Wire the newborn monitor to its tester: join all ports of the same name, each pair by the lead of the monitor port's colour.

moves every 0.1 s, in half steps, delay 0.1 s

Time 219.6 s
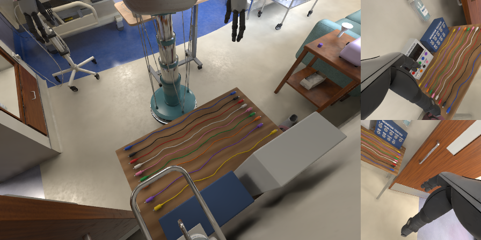C559 R365592409500600500515500401096t515488623i521606624m504606625e365583492 L544593405500600500485500599096t515512623i521394624m504394625e559590482

hold
Lm500502500
Li498500500m500519499
Li496500500m500544485
Li495500500m501556462
Li496500500m502543456
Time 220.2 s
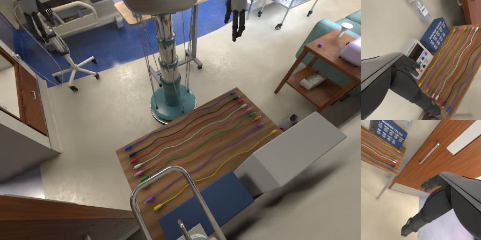C559 R365592409500600500515500401096t515488623i521606624m504606625e365583492 L544593405500600500485500599087t515512623i519395624m504425619e559590482

Lm502520467
hold
Lm500502493
Lm500500495
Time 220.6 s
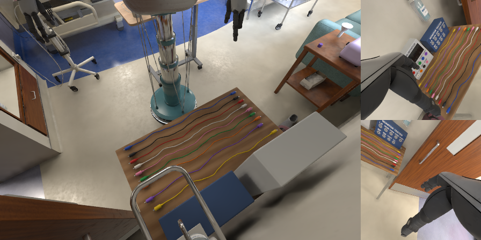C559 R365592409500600500515500401096t515488623i521606624m504606625e365583492 L544593405500600500485500599072t515512623i516395624m506456579e559590482

Rm500498500
Ri498500500m500481499
Ri496500500m500456485
Ri495500500m501444462
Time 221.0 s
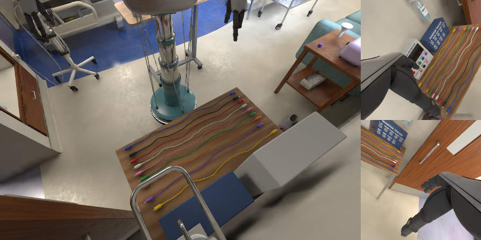C559 R365592409500600500515500401096t515488623i520606624m504596625e365583492 L544593405500600500485500599072t515512623i516395624m506456574e559590482

Ri496500500m502457456
Rm502480467
hold
Rm501498493
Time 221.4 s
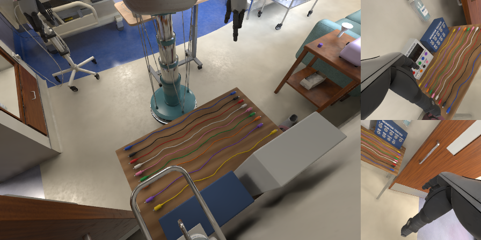C559 R365592409500600500515500401072t515488623i516605624m506544580e365583492 L544593405500600500485500599072t515512623i516395624m506456574e559590482

Rm500500495
B503498503
B511493511
B522487522
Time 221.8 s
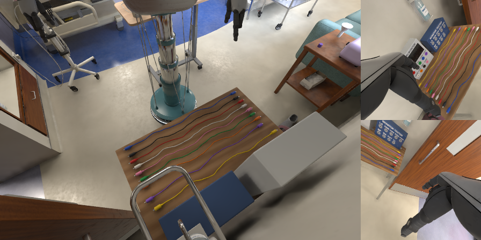C559 R366592408500600500516500401072t515488623i516605624m506544575e365583491 L544593405500600500484500599072t515512623i516395624m506456574e559590482

B533480533
B542475541
B549472548
B553470552
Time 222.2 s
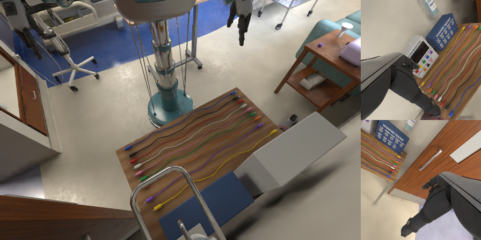C559 R369592380500600500527500404072t515488623i516605624m506544574e360583467 L547593396500600500474500596072t515512623i516395624m506456574e555590476

B554469554
B554470553
B551471550
B545474545
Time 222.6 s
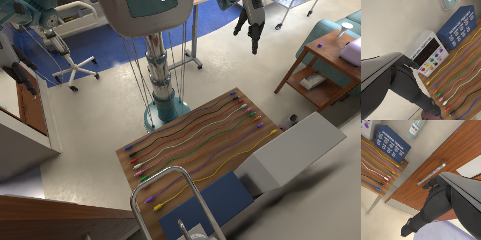C559 R382592339500600500542500409072t515488623i516605624m506544574e358583424 L554593384500600500458500591072t515512623i516395624m506456574e549590464

B537478538
B528484528
B517490517
B507496507
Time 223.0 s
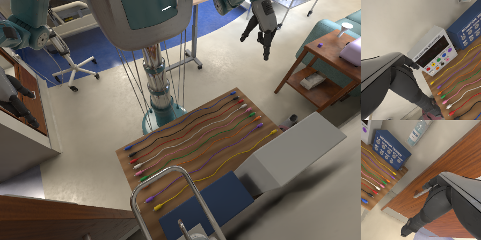C559 R393592314500600501551500414072t515488623i516605624m506544574e361583393 L560593377500600500449500586072t515512623i516395624m506456574e546590455

hold
hold
hold
hold
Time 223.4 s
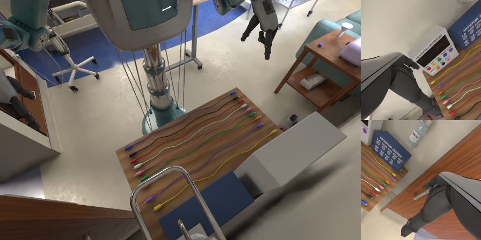C559 R394592314500600500552500414072t515488623i516605624m506544574e362583390 L560593377500600500448500586072t515512623i516395624m506456574e546590454

hold
hold
hold
hold
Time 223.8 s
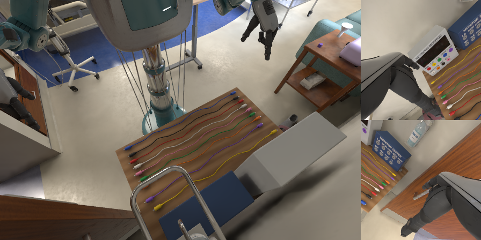C559 R394592313500600500552500414072t515488623i516605624m506544574e362583390 L560593377500600500448500586072t515512623i516395624m506456574e546590454

hold
hold
R500504500 L500504500
R500512500e494508502 L500512500e500512500
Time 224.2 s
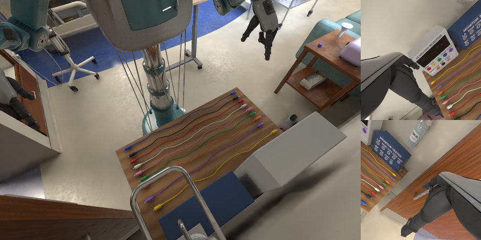C559 R394592313500600500552500414072t515488623i516605624m506544574e362583390 L560593377500600500448500586072t515512623i516395624m506456574e546590454

R500522500e491516501 L500522500e502522499
R500530500e491524501 L500530500e503532498
R500534500e493532500 L500534500e502538499
R500542500e494538502 L500544500e500544500
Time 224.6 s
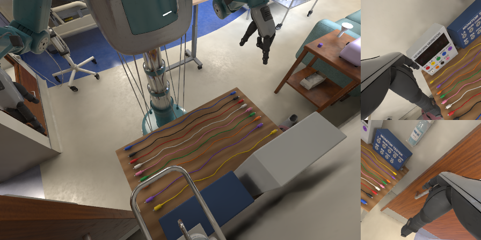C559 R394598313500600500552500414072t515488623i516605624m506544574e361586390 L560598377500600500448500586072t515512623i516395624m506456574e546594454

R500550500e496540505 L500550500e499546503
R500556500e497540507 L500554500e497546507
R500550500e498540504 L500548500e499544503
R500542500e497538499 L500544500e502542499
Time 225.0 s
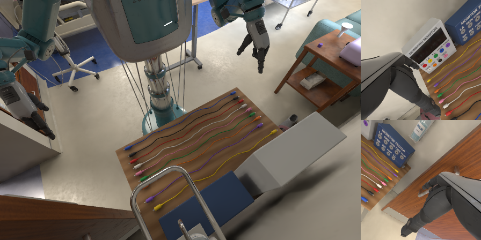C559 R394608313500600500552500414072t515488623i516605624m506544574e360594391 L560609377500600500448500586072t515512623i516395624m506456574e545604455

R500540500e497538499 L500542500e502542499
R500542500e497538499 L500542500e502542499
R500544500e498540501 L500544500e502544499
R500542500e497540499 L500542500e503544498
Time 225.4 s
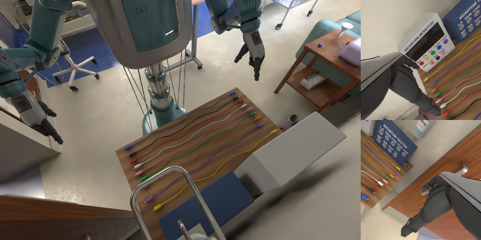C559 R394617313500600500552500414072t515488623i516605624m506544574e359603392 L560618377500600500448500586072t515512623i516395624m506456574e546613455

R500542500e497540499 L500544500e503544498
R500544500e498540501 L500544500e502544499
R500544500e500540500 L500544500e501544497
R500544500e500540500 L500544500e501544497
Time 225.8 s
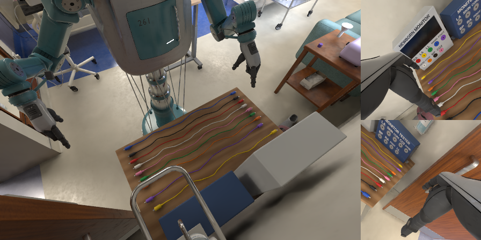C559 R394627313500600500552500414072t515488623i516605624m506544574e359611392 L560628377500600500448500586072t515512623i516395624m506456574e546623455

R500542500e499540498 L500542500e502544496
R500544500e500540500 L500544500e503544498
R500542500e499540498 L500542500e503544498
R500544500e500540500 L500544500e502544496
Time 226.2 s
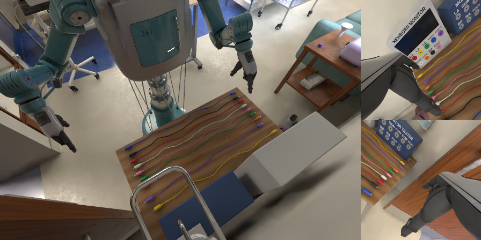C559 R394636313500600500552500414072t515488623i516605624m506544574e359620392 L560637377500600500448500586072t515512623i516395624m506456574e546632454

R500544500e500540500 L500544500e502544496
R500544500e500540500 L500544500e503544498
R500542500e500540500 L500542500e502544496
R500544500e501540502 L502544499e502544496
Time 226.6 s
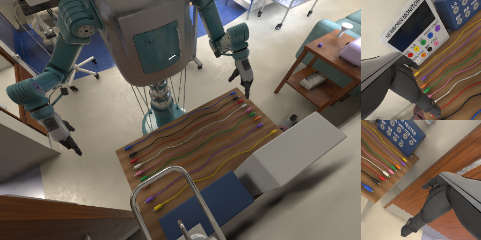C559 R394645313500600500552500414072t515488623i516605624m506544574e359629392 L560646377500600500448500586072t515512623i516395624m506456574e547642454

R500544500e500538500 L500542500e502544496
R500544500e500538500 L500544500e503544498
R500542500e500538500 L500542500e505544497
R500544500e501538502 L500544500e503546498
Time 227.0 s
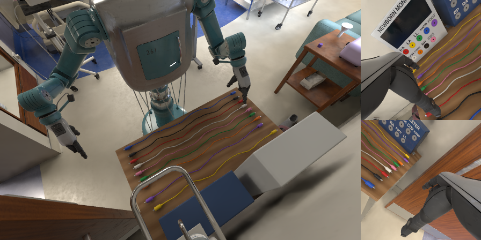C559 R394655313500600500552500414072t515488623i516605624m506544574e359637393 L560656377500600500448500586072t515512623i516395624m506456574e547652454

R500544500e501538502 L500544500e502546496
R500540500e500538500 L500540500e504546495
R500532500e498534497 L500532500e508544490
R500524500e496526498 L500524500e508536490
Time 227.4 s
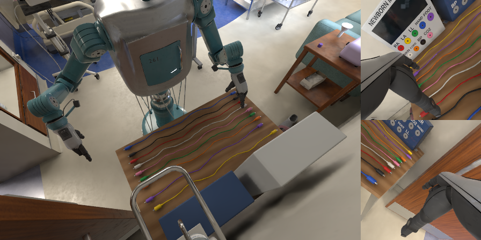C559 R394663313500600500552500414072t515488623i516605624m506544574e359645393 L560664377500600500448500586072t515512623i516395624m506456574e548661453

R498516501e497516499 L500516500e505522494
Re498504501
hold
hold
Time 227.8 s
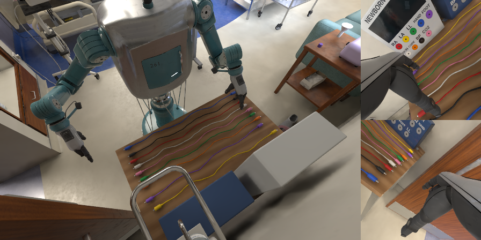C559 R394666313500600500552500414072t515488623i516605624m506544574e358649393 L560667377500600500448500586072t515512623i516395624m506456574e550667451

hold
hold
R509502489497500502500t500502501i500494502 L508500494502500496500t500498501i500506502
R518504473493498505500t500507501i500488501 L518500488503498491500t500493502i500512502
R528504459490498507500t500512501i500484501 L530500480505498487500t500488501i500516501
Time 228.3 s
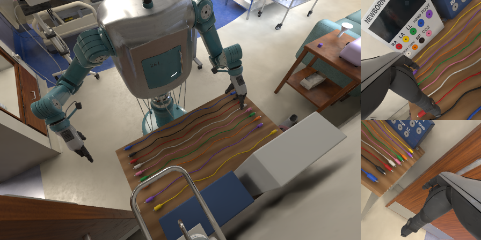C559 R394666313499600499552500414071t515488623i516604624m506544574e358649393 L561667377501600500448500586071t515512623i516395624m506456574e550666451

R534504450487498509500t500513501 L535502473506498484500t500488501
R538502442483496511500t500511501i500490500 L540502470508496480500t500490500i499509499
R543502439482496512500i500488500 L540502470510496479500i499511500
R545502438482496512500t500503498i500487500 L537500470511498480500i499513500
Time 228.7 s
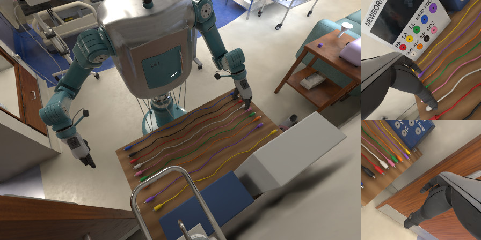C559 R400667304494599492553496415051t515500626i516589625m506544574e358649383 L567667372511599504447502585053t515501625i516411625m506456574e554664446

R547500438482496512500t500507499i500488500 L536500471511498480500t500498498i500512500
R549500440482498512500t500509499i500488500 L534502472511498480500t500493499i501512500
R551500441481498515500t500511500i500489500 L532502473511498480500t500490500i500512500
R555502446482498517500t500511500i500495500 L528502474513498479500t500489500i500505500
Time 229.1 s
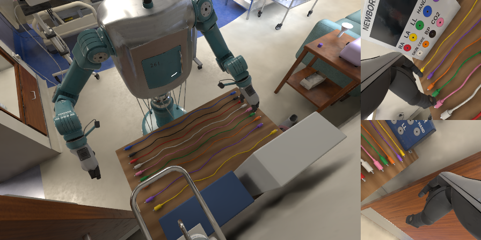C559 R410667288484596477556490418034t515509624i516573626m506544574e361648370 L577667366527595514445503584038t515494624i515427625m506456574e558660440

R559502448485498517500t500511500i500496500 L524502474513498479500t500489500i500505500
R561504451487498516500t500511500i499498500 L522502475514500481500t500489500
R564502456488496518500t500507500i500499500 L520500476514500481500t500489500
R572504463489496520500t500509498i501488497m500500499 L519500478514500481500t500499500i500502500
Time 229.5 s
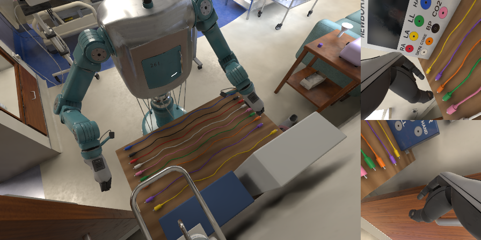C559 R420667278473591468558489420020t515520624i516566626m506544574e369648356 L582667361539590522445503583023t515483625i515433626m506456574e560657433

R575504468490498521500t500501500i500499500m500499500 L516500477512500482500t501490498i502512497m500500499
R577502474490500521500t500502500i500498500m500499500 L514500478514500481500t500498500i500501500m500501500
R579502480490500521500t501514496i502489496m500500498 L511500478514500481500t500495500m500500501
R580502489491500523500t500501500i500503500m500501500 L508500480514500481500t500496500i499500500m500500501
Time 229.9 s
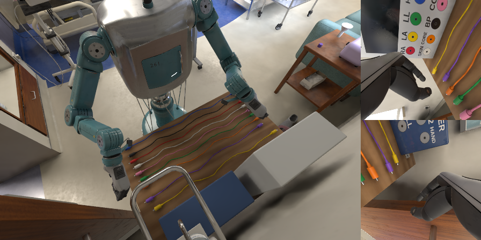C559 R437667269459582460561492421011t515527624i516562625m506543574e385651345 L587666356552579532445502584009t516473624i516442624m506456574e561654427

R581500495491500523500t500499501i499505501 L506498481514500481500t499498500i499497500
R582498502490502524500t499494502 L504498481515500483500
R581496508490502524500m500500501 L503500479513500484500
R578496515489504522500 L502506482513500484500t500501500
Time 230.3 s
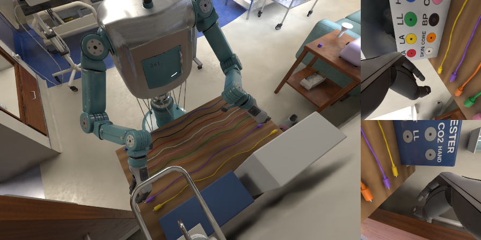C559 R453667267445571456561498421010t515529624i516563625m506544574e404653339 L589666352562568540445501584009t515470624i515437625m506456575e560652421

R571502519487504521500 L500520486511500485500
R550530517490504514500 L499540491506500491500
R526558509495502506500 L499558496
R507566503 L499558498500502500500
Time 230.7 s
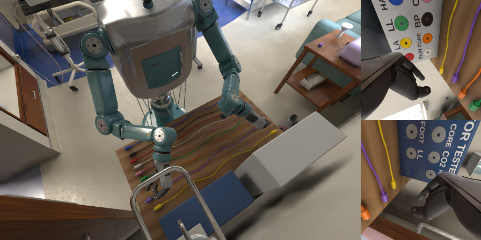C559 R467668270434558452559500419010t515529624i515564625m506544575e419653339 L589669349568558545445500583010t515471624i515436625m506456575e557651417

R501558502 L498550501
R500546500 L499538503
R500532500 L500528500
R498518501 L500516500500500500500
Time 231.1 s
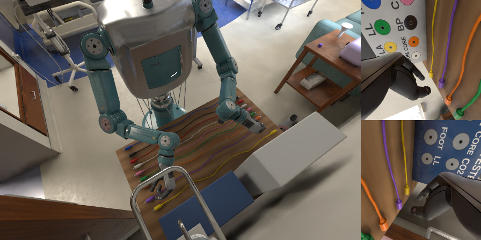C559 R468680271434557452559500419010t515529624i515564625m506544575e420656342 L589680349568557545445500584010t515471624i515436625m506456575e555654419

hold
L500500500
hold
R499502498 L503502501
R489510491500502500500 L512512507
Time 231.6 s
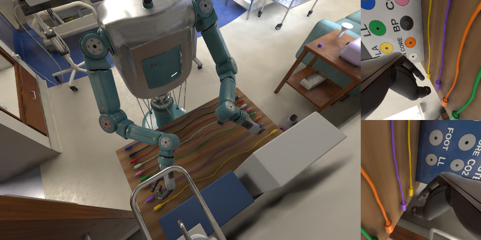C559 R468682271434557452559500419010t515529624i515564625m506544575e420657343 L589682349568557545445500584010t515471624i515436625m506456575e554655419

R477522484 L519524514
R473534482501502502500 L522534514
R477540484501502502500 L521538513e509502516
R486534490500502500500 L513532508500502500500
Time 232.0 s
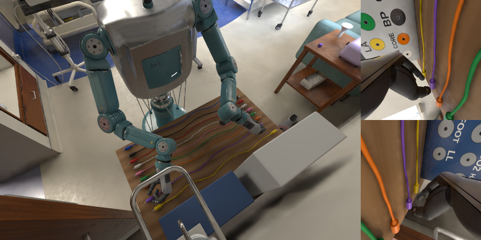C559 R464687268433557453557501418010t515529624i515564625m506544575e418657343 L593688351568557545445500584010t515471624i515436625m506456575e555655421

R494522495 L506522505
R499512498 L501510502
R500504500
hold
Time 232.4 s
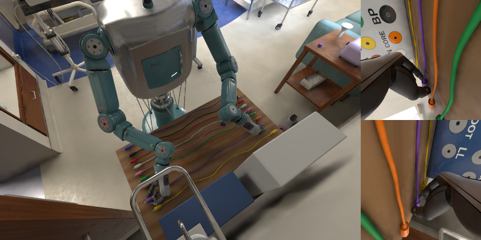C559 R462692267432557454557500418010t515529624i515564625m506544575e418657344 L594692352569557544446500584010t515471624i515436625m506456575e556656423

hold
Rt500502500i500497500 Lt500498500i500502500
Rt500504500i500495500 Lt500495500i500504500
hold
Rt500504500i501494500 Lt500496500i500504500
Rt500504500i501493499 Lt500496500i500504500
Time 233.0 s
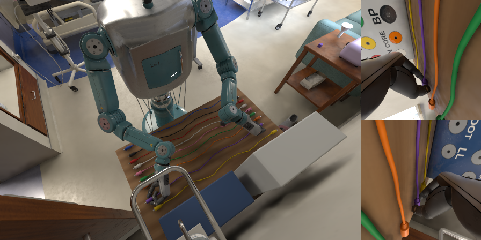C559 R463691267432557453557500418006t515532624i515561626m506544575e418657344 L594691352569557544446500584005t515468624i515439625m506456575e556656423

Rt500504500i501493499 Lt500498499i500502499m500500499
Rt501503499i501494498m500499499 Lt501492497i501508497m500500497
Rt501510497i502488496m500500497 Lt502486495i503514495
Rt502516494i503483493 Lt502484495i503515495m500500497
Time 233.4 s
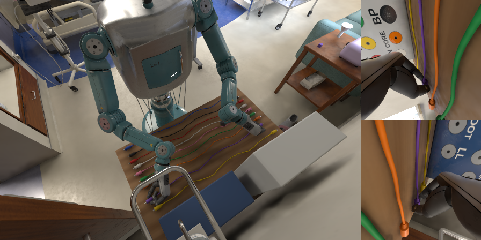C559 R463691267433557453557500418004t515533625i516559626m506544574e418657344 L594691352569557544446500584003t515466624i516441625m506456573e556656423

Rt502517494i503483493m500500497 Lm500500497
Rt502517494i503482493m500500497 Lm500500497
Rm500500497 Li502515494m500500497
Rm500500497 Lm500500497
Rm500500497 Lt501490497i500510496m500500497
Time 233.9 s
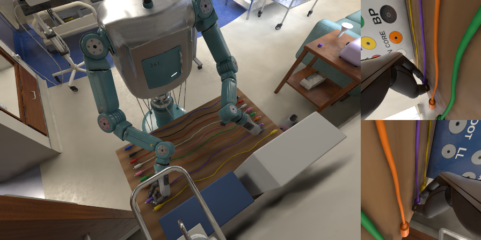C559 R463691267432557453557500418002t515534624i516558626m506544570e418657344 L594691352569557544446500584002t515465624i517441625m506456569e556656423

R500498500 L499498498t501493498i500507498m500500497
R501480502500496500500m500500497 L496482498500504500500m500500497
R505458504500492500500t501514496i503485495m500500497 L495460496499508498500m500500497
R508434509500486500500t501509498i502490497 L491438497499514498500i501508497
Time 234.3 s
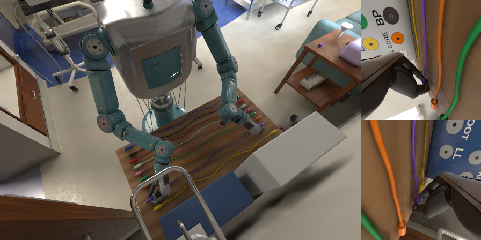C559 R463690267433557453558500418002t515534624i516558626m506544567e417657344 L594690352569557544447500585003t515466624i516441625m506456566e556656423

R512418511500478500500t500507498i501491497m500500497 L485422496500522500500
R516408516500470500500m500501498e461480478 L480412492501530502500m500499499
R518406519500466500500t501509497e460476474 L476412490500534500500t501492497i501509497
R524416520500464500500 L472420488500536500500t501490497i501510497
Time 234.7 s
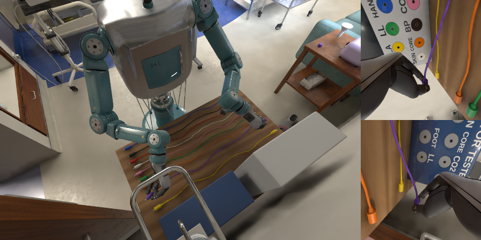C559 R466671270443557441572500431004t515533624i516558626m507545563e411655341 L590672350576558530464500593003t515466624i516441625m507455563e562653427

R525428519500462500500t502511497i502490497 L473430485502536499500t501488496i502512496
R526442516500462500500t501509497i501491497 L472444480500534500500t501487496i502513496e526478506
R527456515500464500500 L467458477500534500500i502513495
R530470516500464500500t501508498i501492498 L465468473500536500500
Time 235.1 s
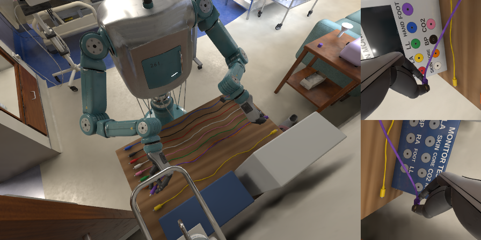C559 R472657273461557428588500453004t515534624i516558626m507545563e404650336 L584658345581557509489500599003t515466624i516441625m507455563e568649429

R530476516500462500500 L462476470500536500500
R530482516502462499500 L461482468500536500500
R531486513502464499500t501509498i502490497 L460486467500536500500
R532492512500464500500t501508498i501491497 L459492465500536500500
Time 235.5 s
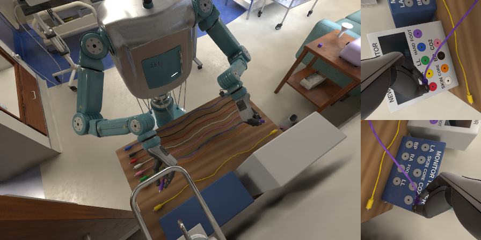C559 R480652276483558420598500479004t515533624i516559626m507545563e399647334 L576653338581557487516500599003t515466624i516441625m507455563e570647430

R535498512500462500500 L458498463500536500500
R535502512500462500500 L457500462500536500500
R535504512500462500500 L458500461500536500500
R534508511502462499500 L458504461500538500500
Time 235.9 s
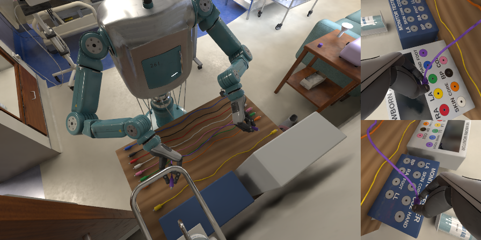C559 R488652279505557418600501506004t515533624i516558626m507545563e396643332 L567653329575557466541500591003t515466624i516441625m507455563e571645429

R534514511502462499500 L458506461501538502500
R532524507500462500500t501509497 L460506459498536501500t502486495i502514495
R532538505500462500500 L460508459498536501500t502485495
R527560501502468499500 L463512460500536500500
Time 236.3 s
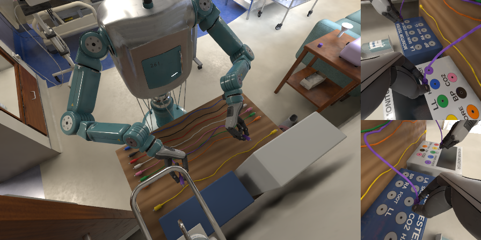C559 R495655281524557422595500530004t515533624i516558626m507545563e394639330 L559654321565557450561500579003t515466624i516441625m507455563e572643426

R522582497502474499500 L466514460500536500500
R514588493500482500500t501508498 L473524465500534500500
R509580489499488498500 L487534470501528502500
R508566487500492500500 L502538474501520502500
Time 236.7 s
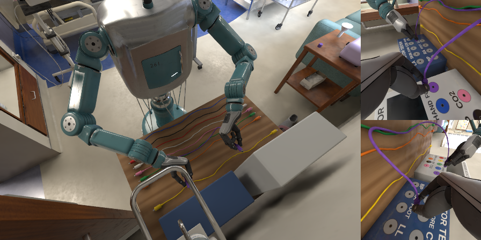C559 R501672280540558429587500549004t515533624i516558626m507545563e396638329 L550658312548557434581500559002t515465624i516441625m507455563e573639423

R510550486 L510534476500512500500
R510532486500498500500i501492498 L514524481500506500500
R507518488 L511514485
R504508492
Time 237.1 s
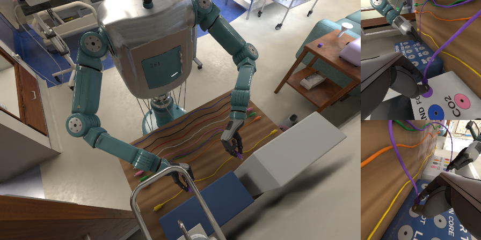C559 R503682277542557430586499551004t515533624i516558626m507545563e400640329 L553664307543557430585500552002t515465624i516441625m507455563e573637420

L501502497
R500500500
hold
hold
R503498498 L501500497498502501500
